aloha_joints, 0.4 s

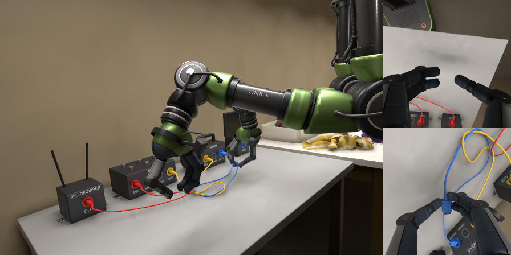R joints -16 -9 103 -10 -110 -13, 421 -142 68, 39 10 -92, 80 46 39, 11, tips 0 -17 143, 12 7 145, -12 14 145. L joints 8 -12 118 -35 -86 -122, 401 331 152, 0 0 -100, 34 94 0, 24, tips 0 21 130, 12 -20 130, -12 -20 131. Torso joints 747. Base. Camera 127 771 385, 45 -87 -18, -89 -45 -7
[0.147, -0.206, 2.067, -0.602, -1.498, -2.132, 0.19, 0.000, 0.021, 0.130, 0.012, -0.020, 0.130, -0.012, -0.020, 0.131, -0.283, -0.158, 1.803, -0.168, -1.915, -0.220, 0.08, 0.000, -0.017, 0.143, 0.012, 0.007, 0.145, -0.012, 0.014, 0.145, 0.747, 0.000, 0.000, 0.000]

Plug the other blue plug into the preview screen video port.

[0.147, -0.206, 2.066, -0.603, -1.498, -2.132, 0.19, 0.000, 0.021, 0.130, 0.012, -0.019, 0.130, -0.012, -0.020, 0.131, -0.115, -0.202, 1.847, -0.417, -1.904, -0.671, 0.00, 0.000, 0.001, 0.135, 0.012, -0.009, 0.138, -0.012, -0.002, 0.140, 0.747, 0.000, 0.000, 0.000]
